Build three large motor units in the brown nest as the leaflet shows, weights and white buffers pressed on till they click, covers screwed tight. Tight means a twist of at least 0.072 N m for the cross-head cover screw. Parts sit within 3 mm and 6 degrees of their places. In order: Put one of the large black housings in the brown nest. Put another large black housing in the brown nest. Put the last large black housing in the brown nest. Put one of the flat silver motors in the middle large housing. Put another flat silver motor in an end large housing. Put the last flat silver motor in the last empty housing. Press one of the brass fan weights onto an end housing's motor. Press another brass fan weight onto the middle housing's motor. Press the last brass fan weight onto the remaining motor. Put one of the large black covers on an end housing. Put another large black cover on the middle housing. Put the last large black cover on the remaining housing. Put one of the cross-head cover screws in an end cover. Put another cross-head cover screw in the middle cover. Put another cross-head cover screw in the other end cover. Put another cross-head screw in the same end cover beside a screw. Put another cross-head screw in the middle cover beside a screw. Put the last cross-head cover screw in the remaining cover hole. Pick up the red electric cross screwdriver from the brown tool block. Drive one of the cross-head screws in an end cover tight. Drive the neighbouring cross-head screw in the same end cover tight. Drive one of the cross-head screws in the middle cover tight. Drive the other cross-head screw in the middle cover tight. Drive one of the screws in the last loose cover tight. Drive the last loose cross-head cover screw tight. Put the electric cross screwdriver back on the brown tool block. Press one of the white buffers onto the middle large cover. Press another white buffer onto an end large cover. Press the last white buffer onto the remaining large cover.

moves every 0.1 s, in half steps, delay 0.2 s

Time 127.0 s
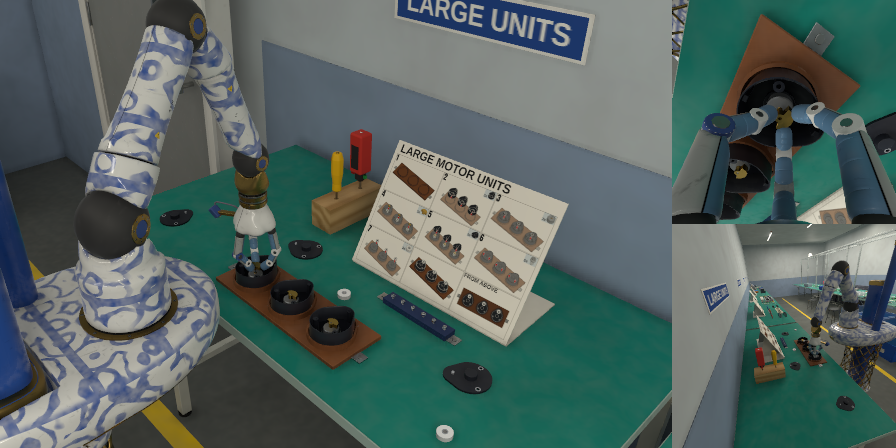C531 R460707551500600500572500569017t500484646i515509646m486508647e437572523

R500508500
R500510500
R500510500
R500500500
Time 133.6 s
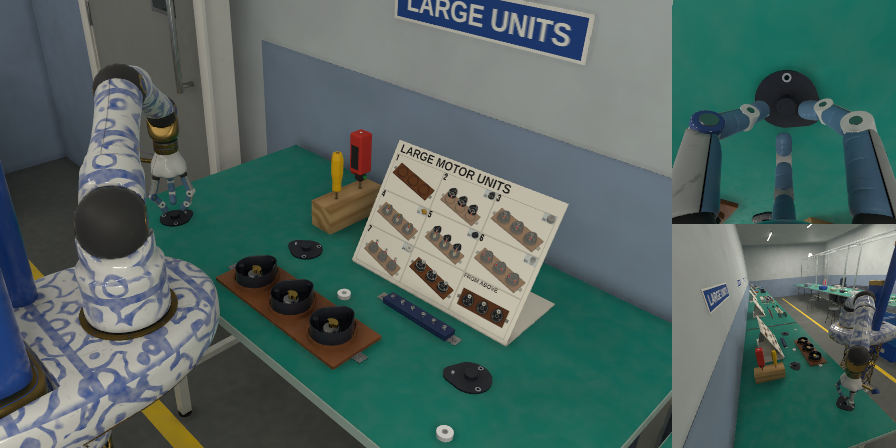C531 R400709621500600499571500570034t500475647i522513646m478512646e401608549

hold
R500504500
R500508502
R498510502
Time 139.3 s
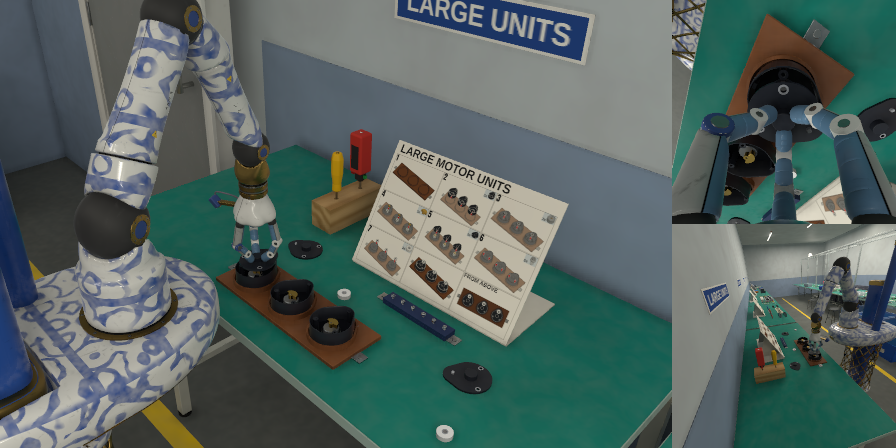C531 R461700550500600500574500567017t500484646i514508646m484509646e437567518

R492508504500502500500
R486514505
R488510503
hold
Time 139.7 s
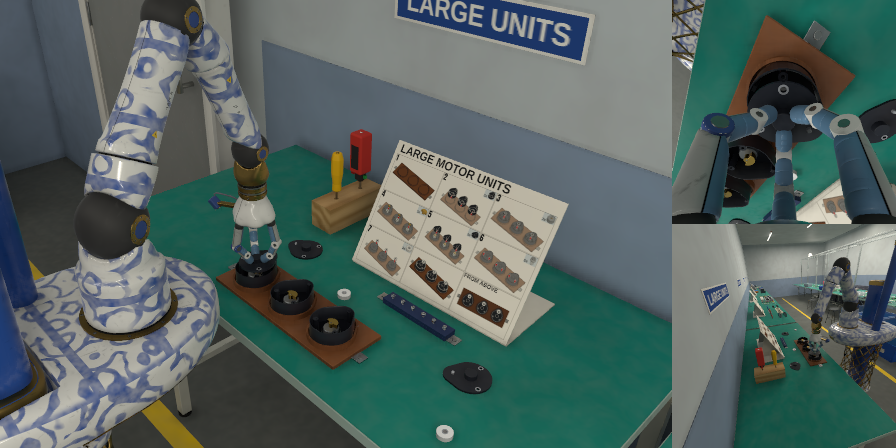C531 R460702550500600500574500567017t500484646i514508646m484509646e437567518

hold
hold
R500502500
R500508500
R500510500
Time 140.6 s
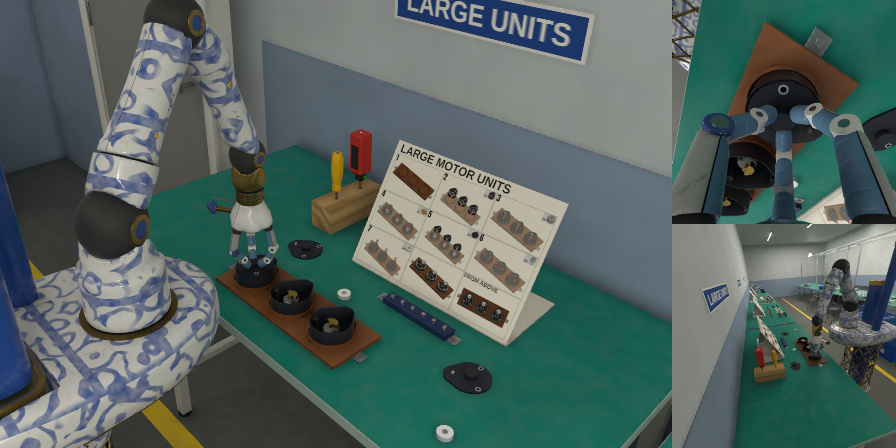C531 R459705550500600500574500567017t500484646i514508646m484509646e437569521

R500500500
hold
hold
hold
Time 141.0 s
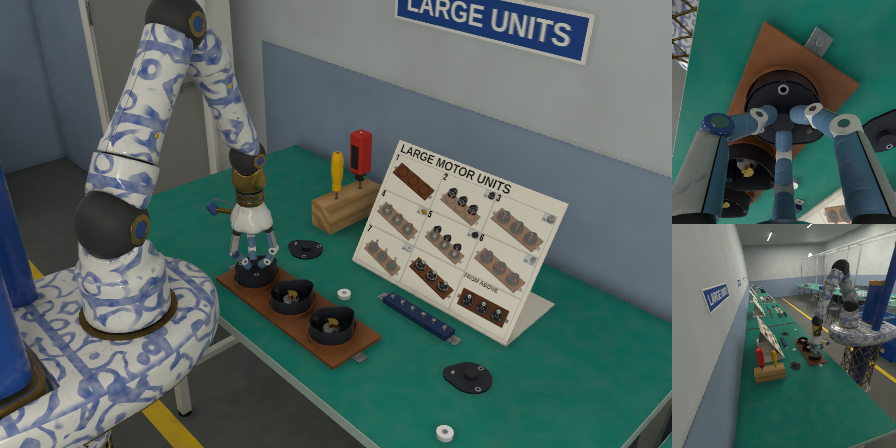C531 R459705550500600500575500567017t500484646i514508646m484509646e437570521

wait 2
Rt500507497i491495495m509494495
Rt500502499i497498499m503498499
Rt500499500i501500500m499500500
Rt500499500i501501500m499501500
Rt500498500i502501500m498501500
Rt500498500i502501500m498501500
Rt500496500i503502500m497502500
Ri504502500m496502500
Rt500497500i504502500
Ri503502500
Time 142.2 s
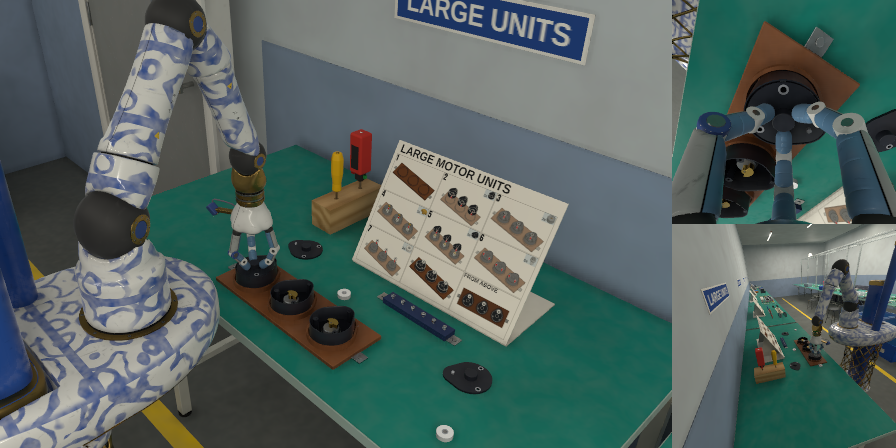C531 R459705550500600500574500567023t500480646i516509646m482510646e437570521

R500496500m498501500
R500482500i500500501
R504468502500492500500t500498500i502501500
R513464515500466500500i502501500
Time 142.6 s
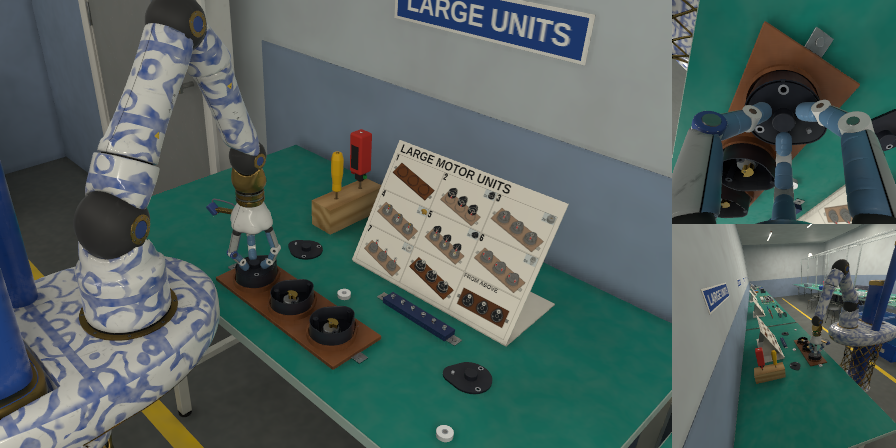C531 R459705550500600500574500567030t500477646i520511646m479512646e437570521

R527474531500440500500i502501500
R540492548500428500500
R547508558500426500500m500500501
R553518565500424500500
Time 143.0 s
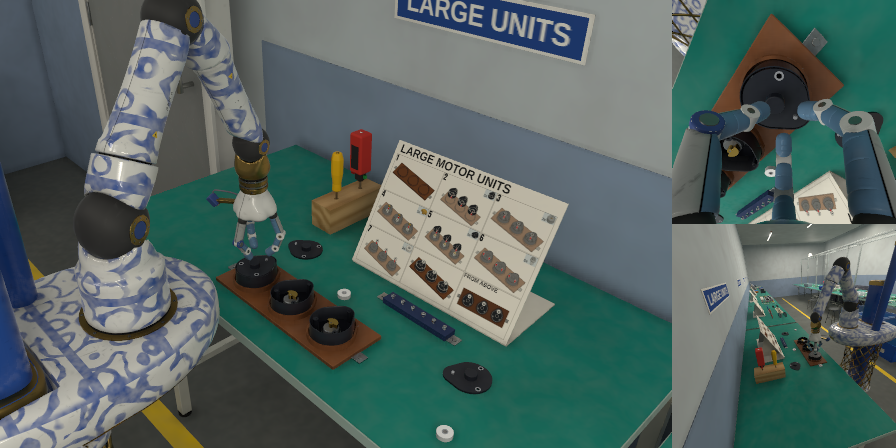C531 R461699553500600500562500578033t500475646i521512646m478512646e438567517

R557524567502424500500t500499500
R557524569502424500500
R555524569502424500500
R551522563502430500500
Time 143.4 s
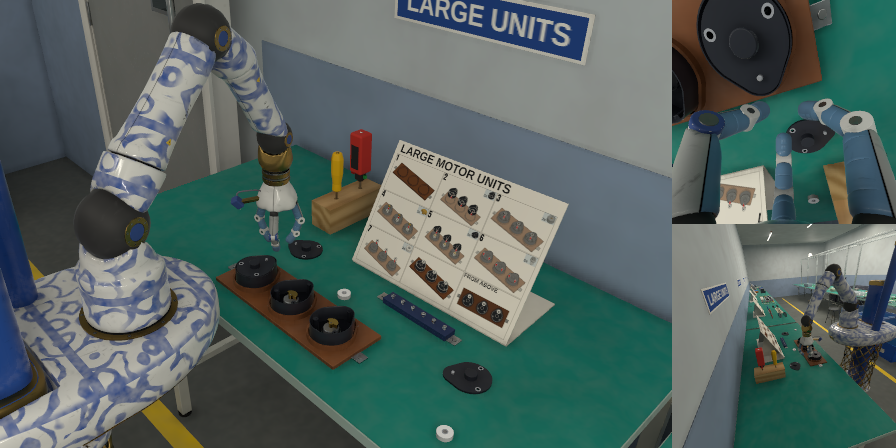C531 R473702567500600499503501600034t500475646i522512646m478513647e449576522

R544522552502440500500
R530520537502454498500
R517516523502468498500
R508508510
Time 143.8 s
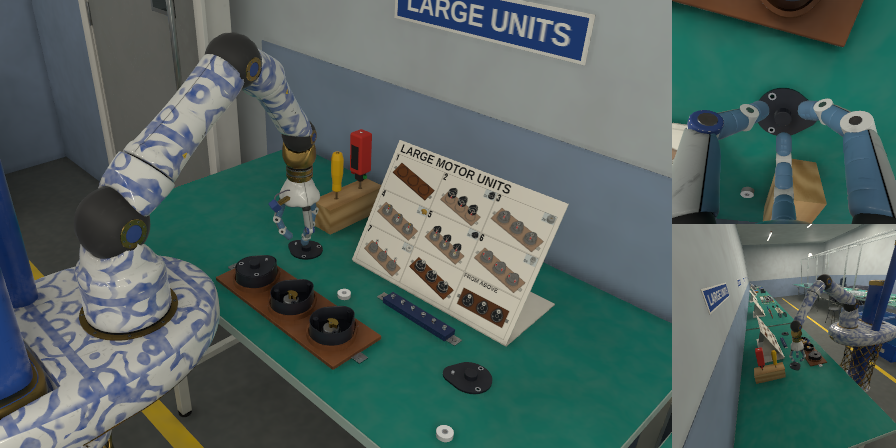C531 R484707580499600499453501588035t500474646i522512646m478513647e459589527

R502502502502496500500
hold
hold
hold
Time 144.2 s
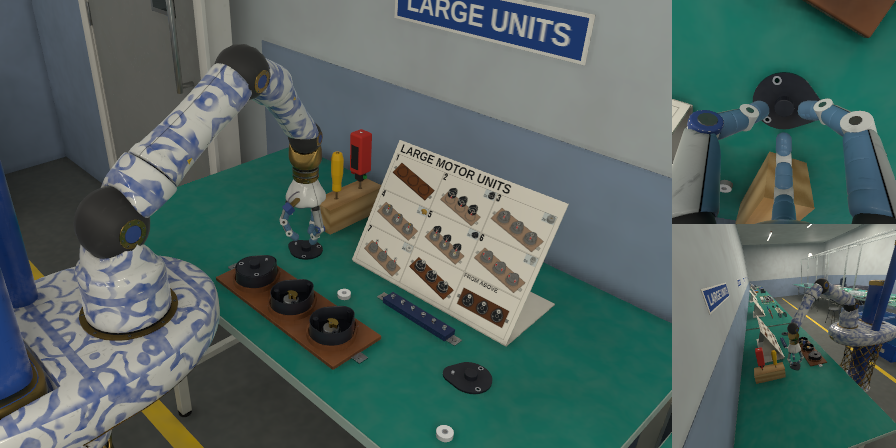C531 R487709583500600500440500580035t500474646i522512646m478513647e462593528

R500504500
R500510500
R500512500
R500510500
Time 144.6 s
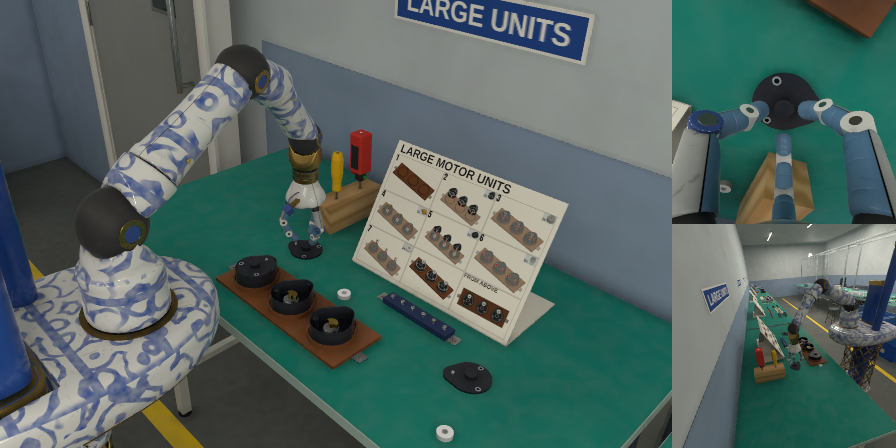C531 R487710583500600500440500580035t500474646i522512646m478513647e462593528

R500510500
R500510500
R500512500
R500512498
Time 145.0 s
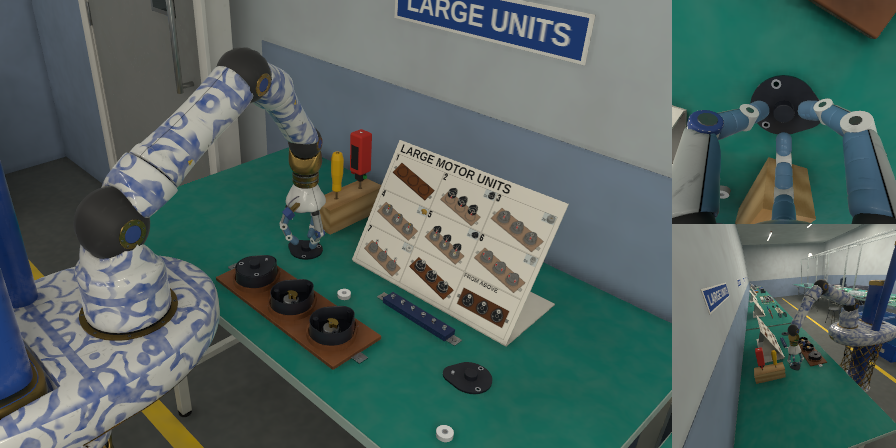C531 R487712583500600500440500580035t500474646i522512646m478513647e462594529

R500512498
R500510500
R500510500
R500510500
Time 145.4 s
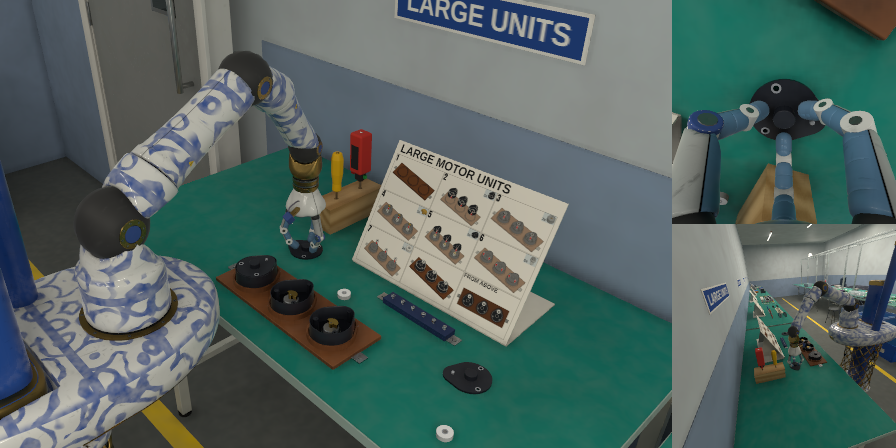C531 R487715583500600500440500580035t500474646i522512646m478513647e463596529

R500500500
hold
hold
hold
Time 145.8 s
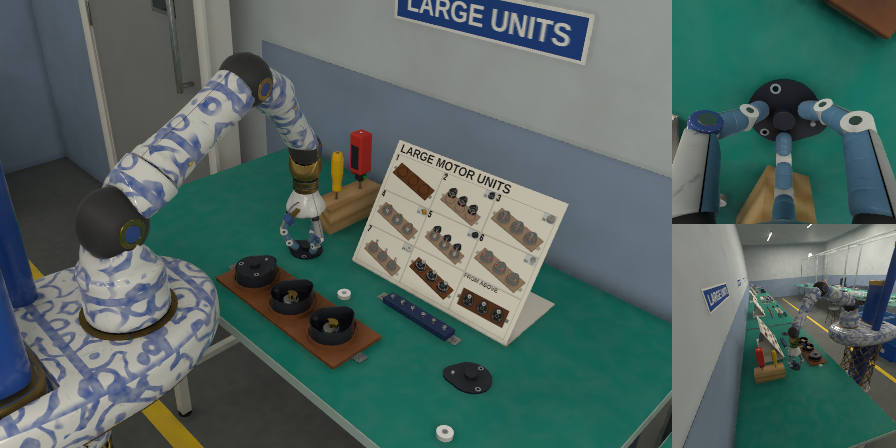C531 R487716583500600500440500580034t500474646i522512646m478512647e463597530

hold
Rm500501500
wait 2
R500498500t500501500i499500500m501500500
Rt500504500i496498500m504498500
hold
Rt500504500i496498500m504497500
Rt500504500i496498500m504497500
Rt500504500i496498500m504497500
Rt500504500i496498500m504497500
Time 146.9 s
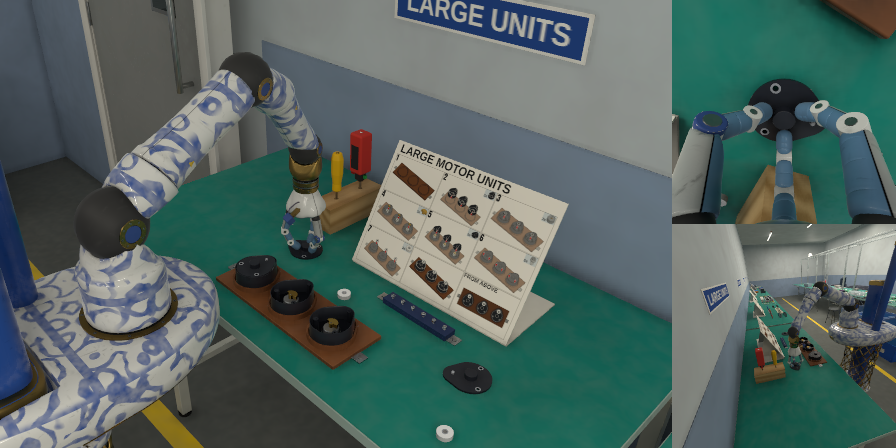C531 R487715583500600500440500580027t500478646i519511646m481511647e463597530

Rt500504500i500499500m505498500
Rt500502499i496497498m504498498
Rt500506497i491494495m509495495
Rt500507496i489494494m510494494
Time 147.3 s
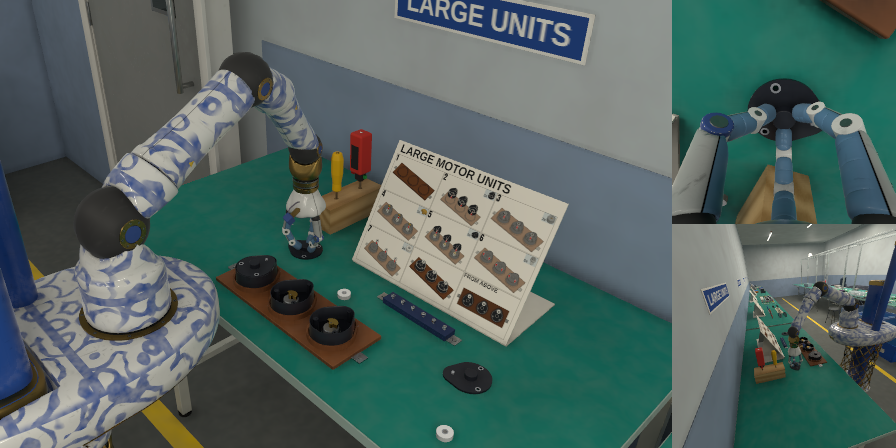C531 R487715583500600500440500580020t500482647i516509647m485509648e463596530

Ri490495495m509495495
hold
hold
R500484498500506500500i490495495
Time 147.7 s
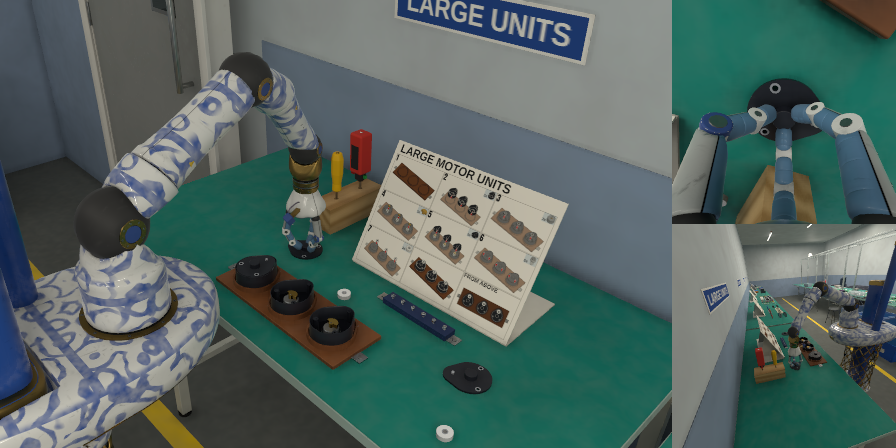C531 R487715583500600500440500580018t500482646i515508646m486508646e463597530

R500466496500516500500m510495495
R499448488500534500500
R497438476500554500500t500507497i489494495m510494494
R496442454500568500500t500508497i489494494m511494494
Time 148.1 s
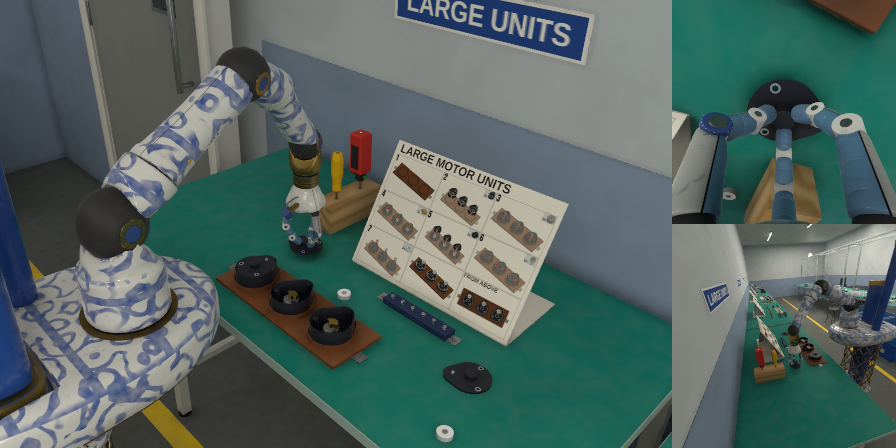C531 R487711583500600500448500585018t500483646i515509646m486508646e462594529

R495454436498574500500t500509496i487493493m512493493
R494470420498576500500
R494482408498576502500
R495492396500576502500
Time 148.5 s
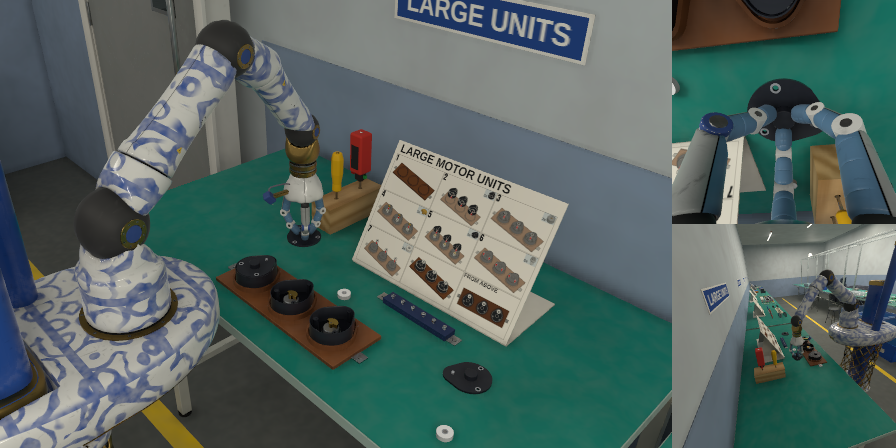C531 R486700574501600501489500599017t500483646i515508646m486508646e456581523

R493500390500576500500
R492504385498576500500
R493504388498574502500
R495504398498566502500
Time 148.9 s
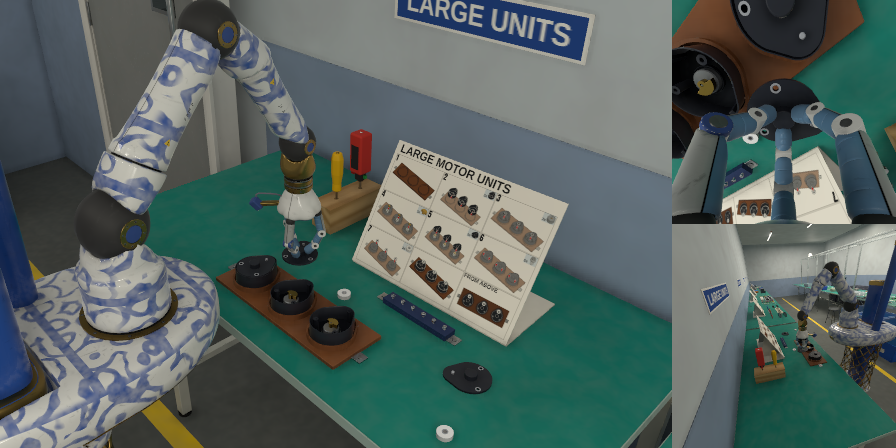C531 R484698552501600501545499590017t500483646i515508646m486507646e451571514

R494506414498556502500
R495508442498542500500
R498510464498530500500
R499506484
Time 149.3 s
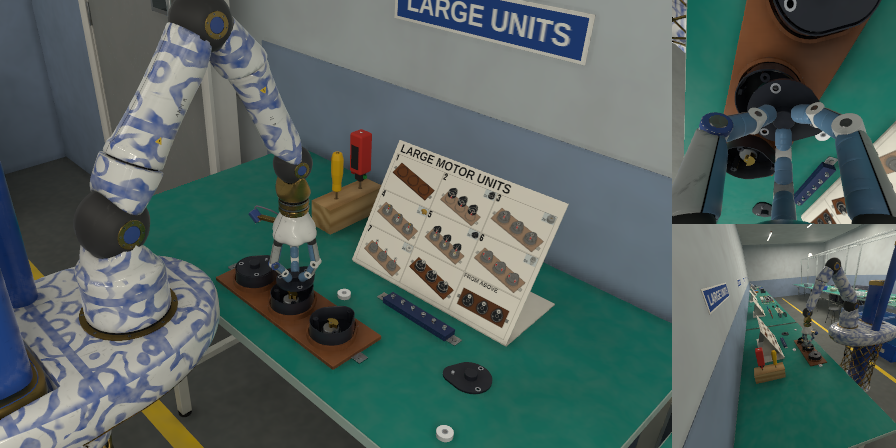C531 R482700529500600501584499554017t500483646i515508646m486507646e450566507

R500502496498504500500
hold
R500500500
R498500500
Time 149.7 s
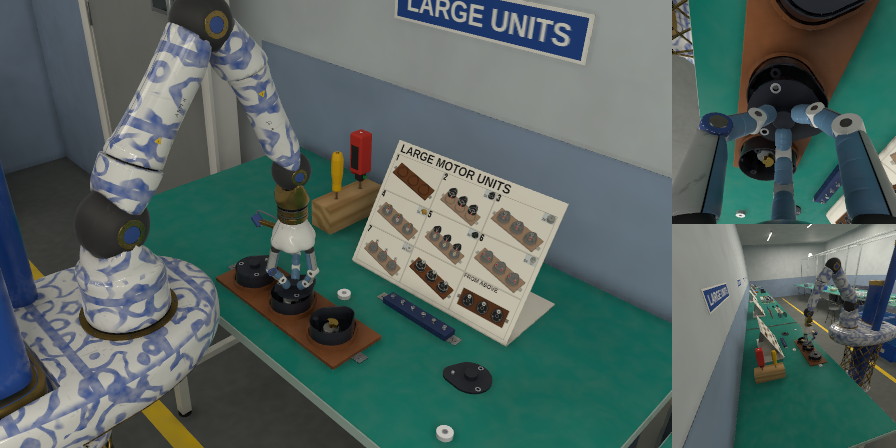C531 R482701526500600500589500545017t500483646i515508646m486507646e450566506

R492506504
R486512507
R490510506
hold
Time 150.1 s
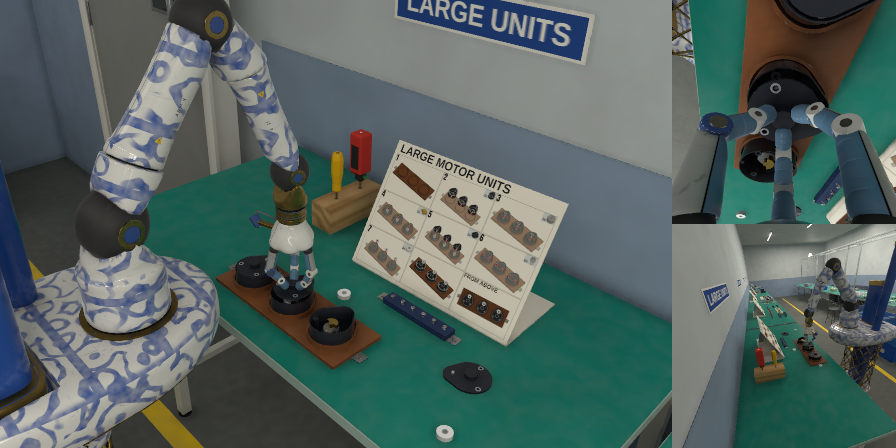C531 R481702526500600500589500545017t500483646i515508646m486507646e450566507

hold
hold
R500502500
R500506500
R500510500
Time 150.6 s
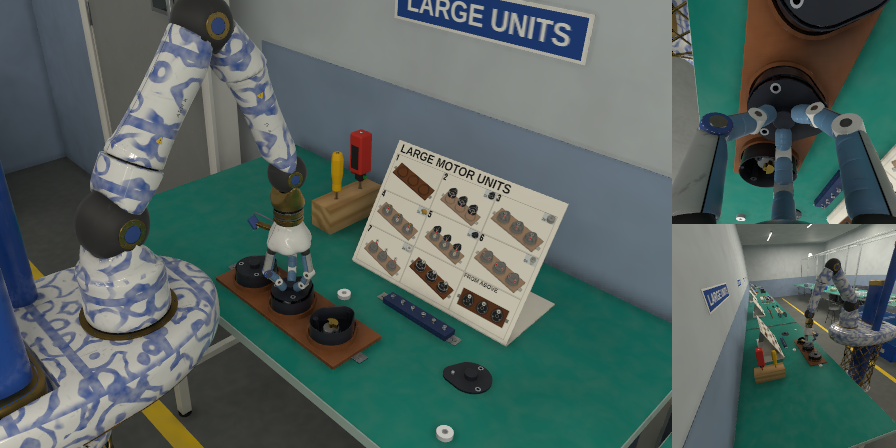C531 R480703527501600500589500545017t500483646i515508646m486507646e450567508

R500512500
R500510500
R500510500
R500510500i488493494m513494494
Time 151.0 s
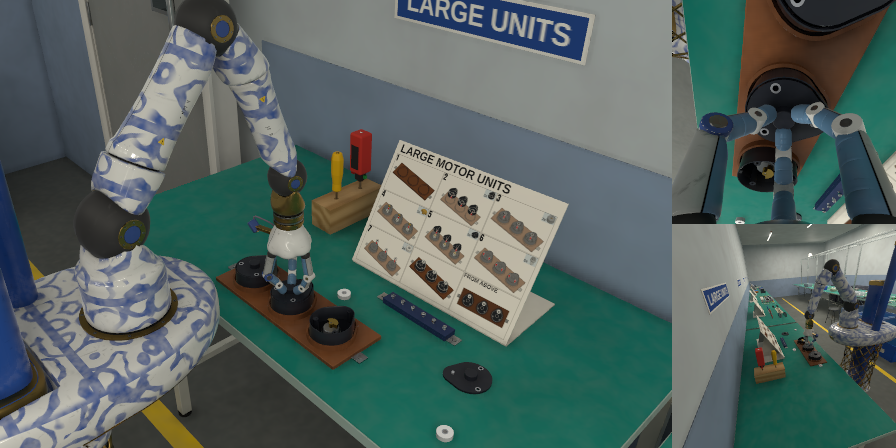C531 R480705527500600500589500545017t500483646i515508646m486507646e452568509

R500500500
hold
hold
hold
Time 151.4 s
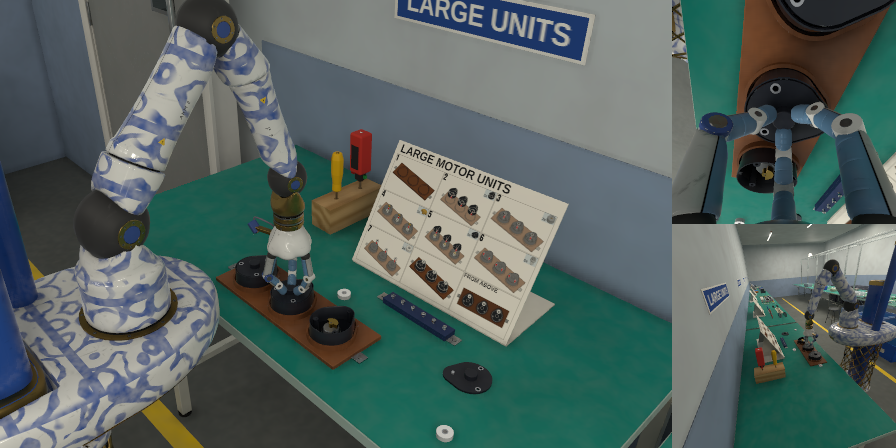C531 R480705527501600500589500545017t500483646i515508646m486508646e452568509

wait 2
Rt500508497i490494496m510495495
Rt500503499i496498498m504498498
Rt500499500i501500500m499500500
Rt500499500i501501500m499501500
Rt500498500i501501500m499501500
Rt500498500i502501500m498501500
Rt500497500i503502500m497502500
Rt500498500m497502500
Rt500499500i503502500m497502500
hold
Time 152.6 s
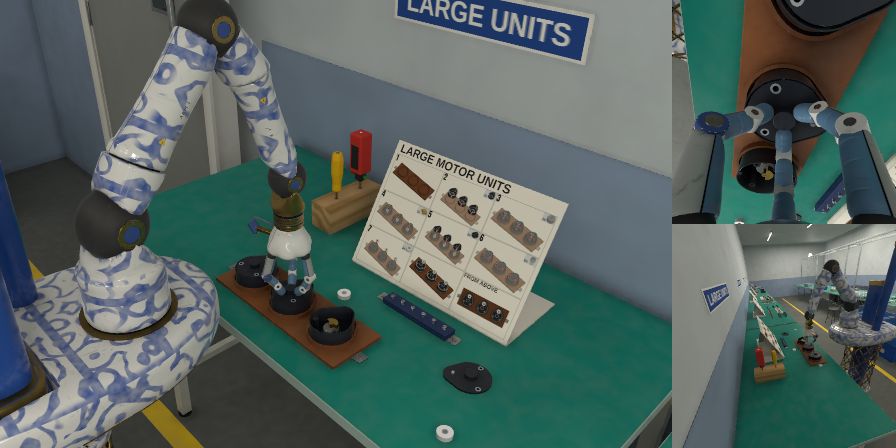C531 R480705527501600500589500545024t500479646i518510646m483509646e452568509

R500498500m498501501
R500482500500498500500
R502466498500494500500t500498500i502501500m497502500
R525460485500472500500t500497500
R551468470500448502500i501501501m498501500
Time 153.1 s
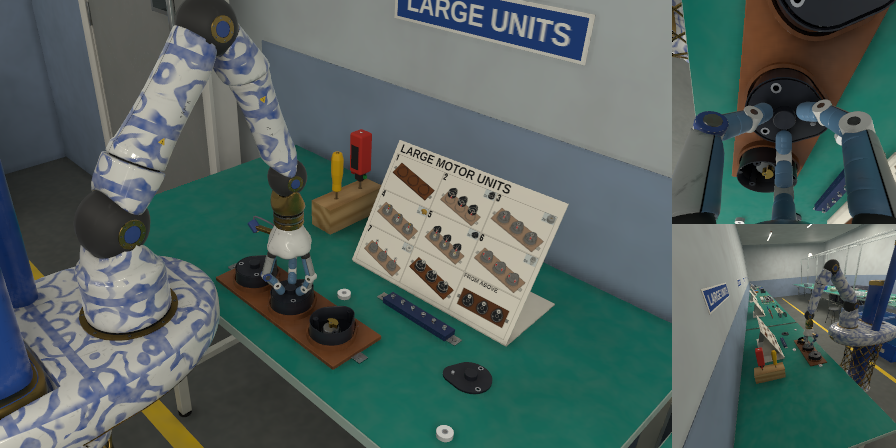C531 R480704527500600500589500546028t500479646i520512646m481511647e451567509

R578486456500436502500t500498501
R595502445500432500500
R601510441502430500500
R603514439502430500500
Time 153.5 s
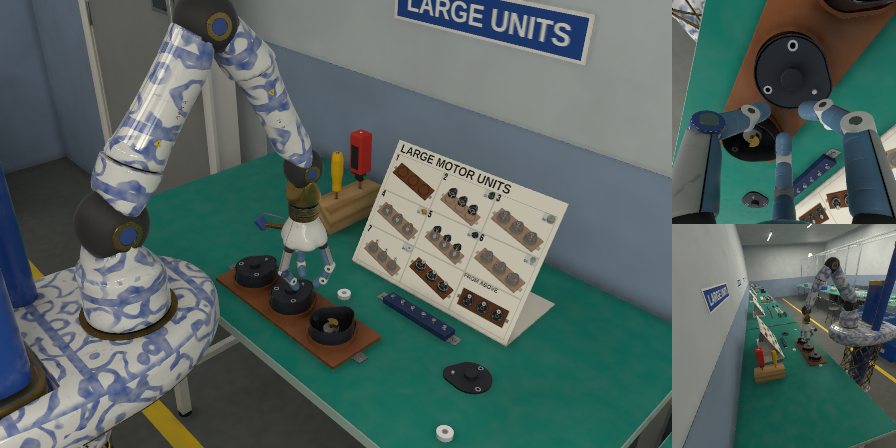C531 R490698521500600500569500572033t500476646i522513647m478512646e455565500

R605514439500430498500
R605514439500430498500
R603514441500432498500
R603514439500430498500i501500500
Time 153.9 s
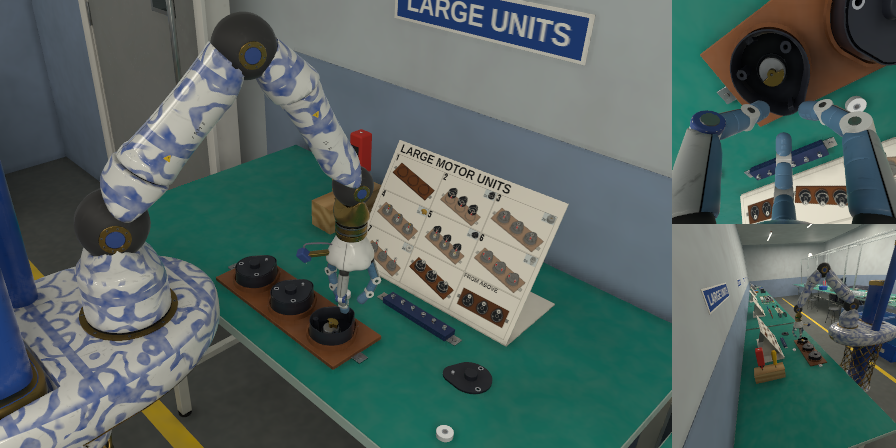C531 R513700507499600500524500597034t500475647i522513647m478512647e470571488

R603514441502430498500
R605514441502430498500
R605516439500430498500
R603516441500432498500
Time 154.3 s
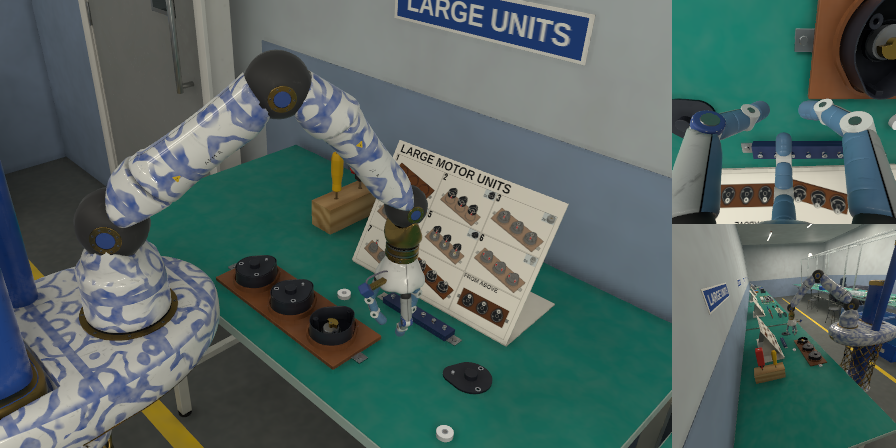C531 R535703494499600500472500596034t500475647i522513647m478512647e482582475

R595514446502436498500
R582512454502444496500
R560514467500458496500
R537514482500470498500
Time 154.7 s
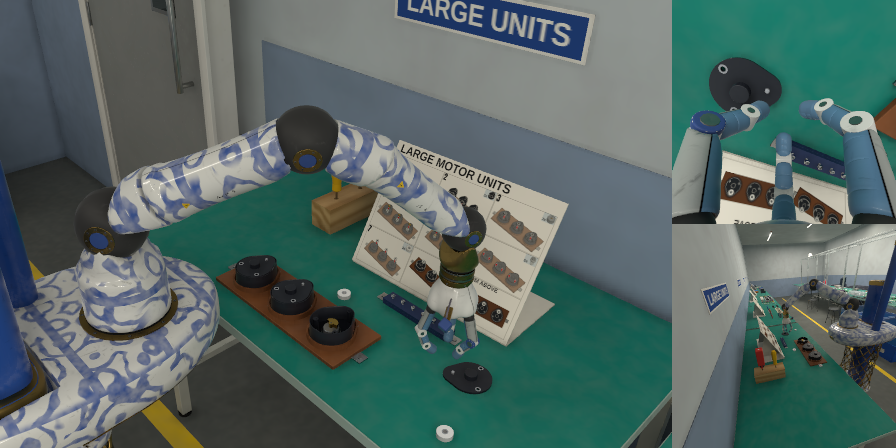C531 R557706481499600500429499571034t500475647i522513647m478512647e492598463

R518508495500484498500
R506504500
R500500502
hold
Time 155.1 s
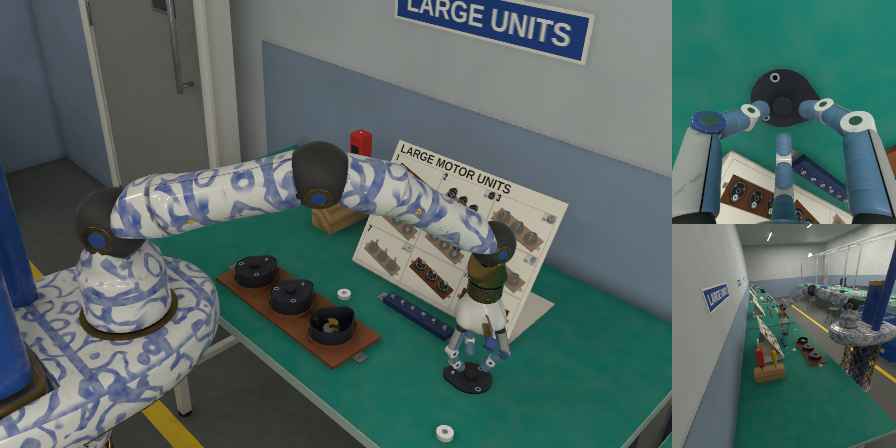C531 R565709475499600500415499552034t500475647i522513647m478512647e496608460

hold
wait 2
R500498502
hold
hold
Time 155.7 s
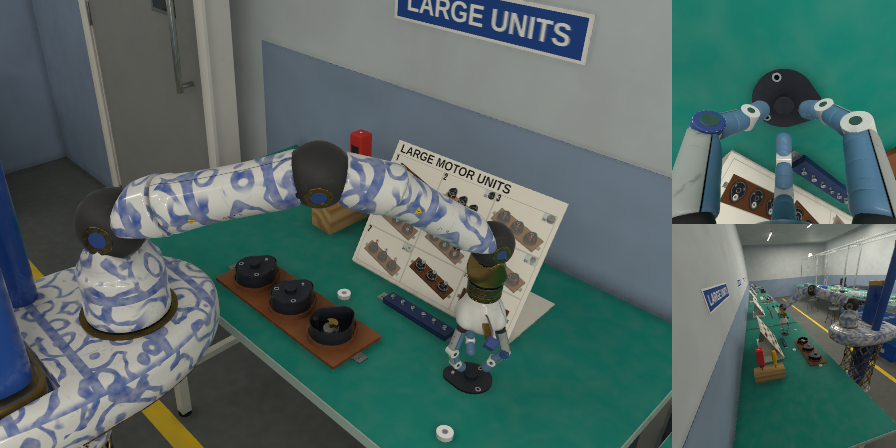C531 R566709475500600500415500552034t500475647i522513647m478512647e496608461

hold
R500502498
R500506498
R500510496
R500510496
R500510496
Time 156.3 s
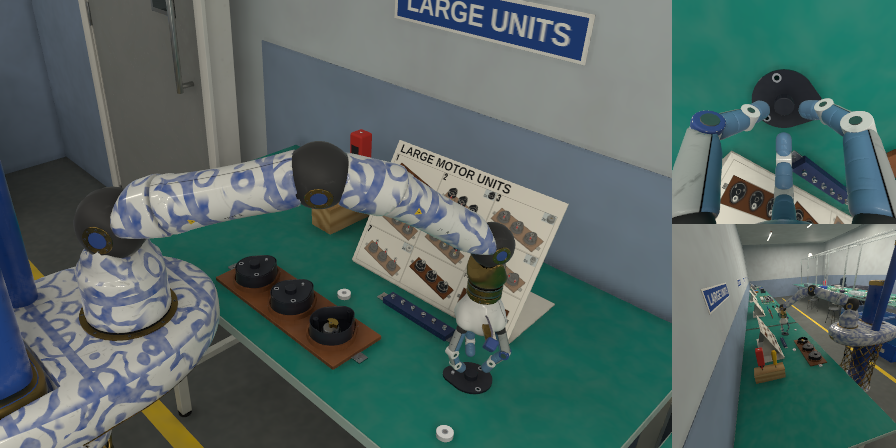C531 R566710475500600500415500552034t500475647i522513647m478512647e496608461

R500510496
R500512498
R500512500
R500510500
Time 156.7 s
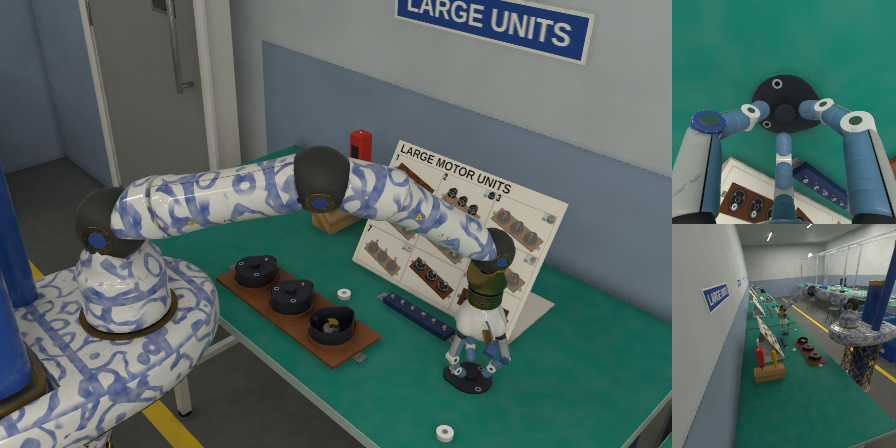C531 R566712474500600500415500552034t500475647i522513647m478512647e496610460

R500510500
R500512500
R500512500
R500510500
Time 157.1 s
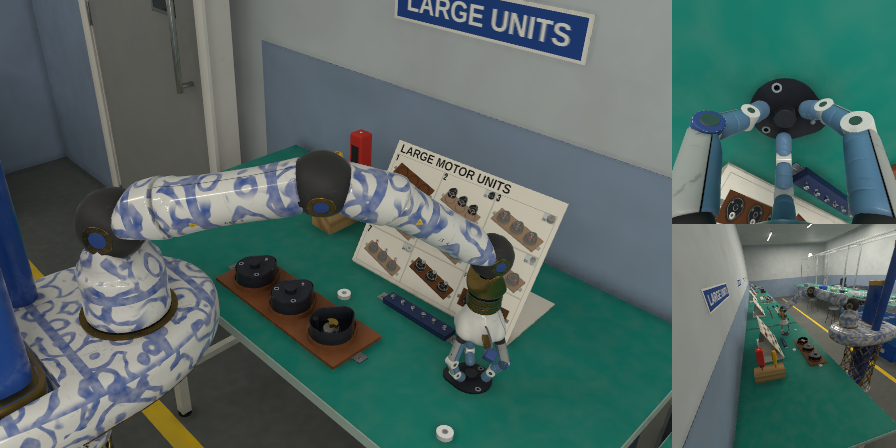C531 R566715474500600500415500552034t500475647i522513647m478512647e497611460

R500500500t500499500
hold
hold
hold
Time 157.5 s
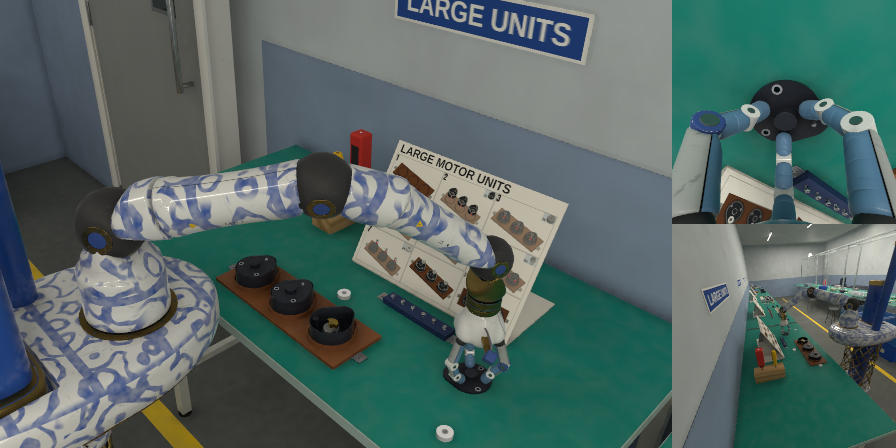C531 R566716474500600500415500552034t500475647i522513647m478512647e497612461

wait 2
R498498500
Rt500503500i497498500m502499500
Rt500505500i495497500m504498500
Rt500505500m504498500
Rt500505500i495497500m504498500
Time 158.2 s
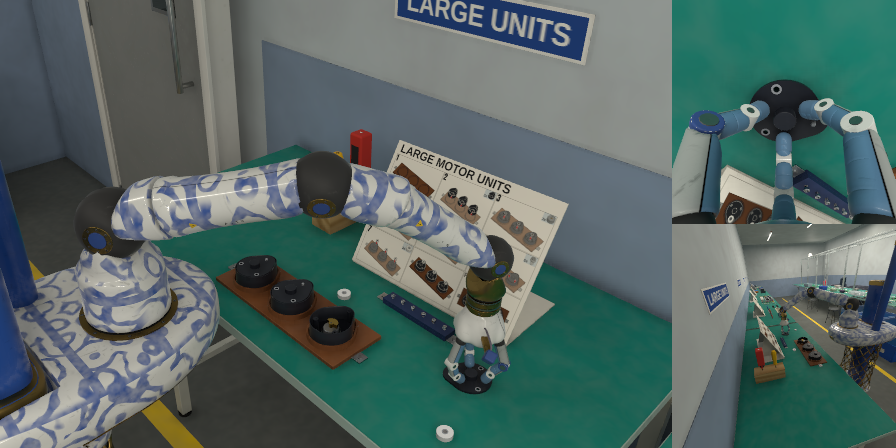C531 R566715474500600500415500552034t500475647i522513647m478512647e497612460

Rt500505500i495497500m504498500
Rt500505500i495497500m504498500
Rt500505500i499499500m504497500
Rt500503499i496498498m503498499
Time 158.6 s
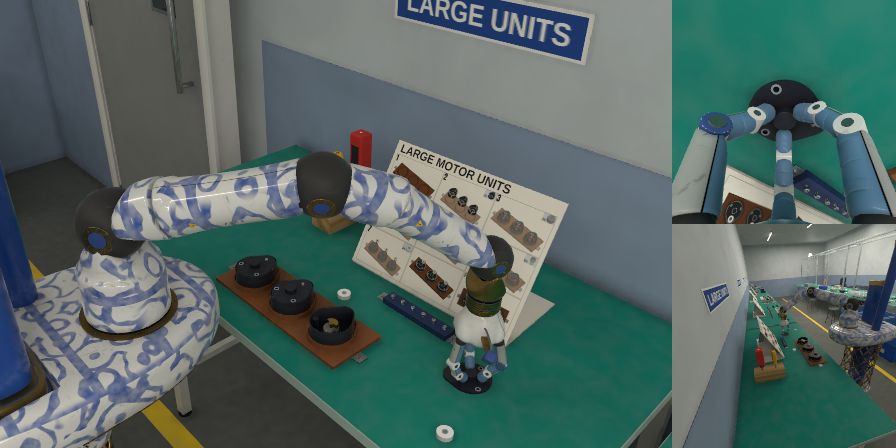C531 R566715474500600500415500552021t500482647i516509647m483510647e497612460

Rt500506496i490494494m508495495
Rt500508496i488493494m510494494
hold
Ri490494495
Rm509496495
hold
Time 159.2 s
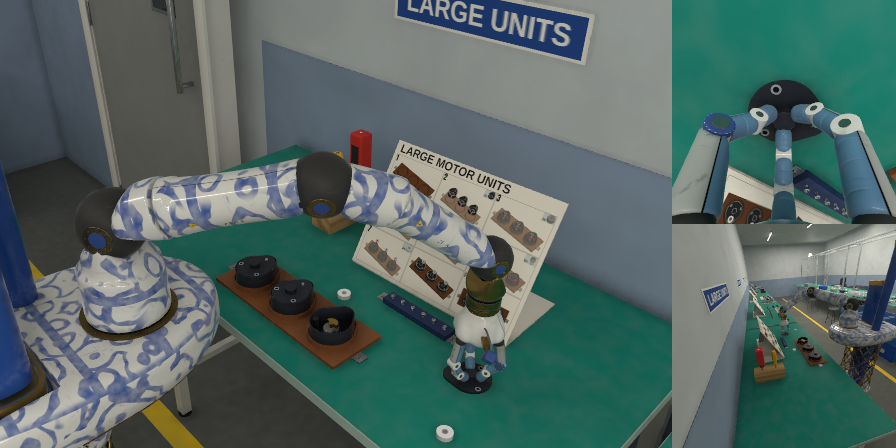C531 R566715474500600500415500552018t500484647i515508647m485509646e497612460

hold
R498486502500508500500
R490472506500518500500
R467470514500536500500
R445472523498556500500
R428476531498568502500
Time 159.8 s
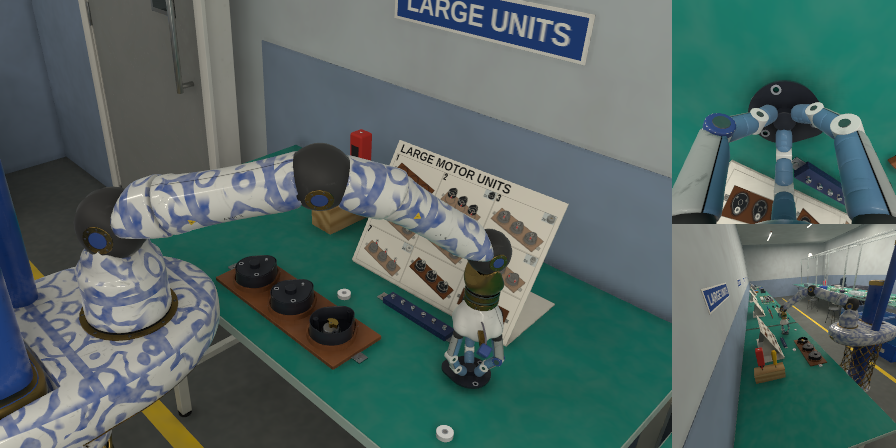C531 R564712475500600500420500560018t500484647i515508647m485509646e496609461

R416478536500574502500t500509496i488493494m511494495
R412478538500576502500t500510495i487492493m512493494
R412478538500578502500i486492492m513493493
R412480538500578502500t500511495m513493494
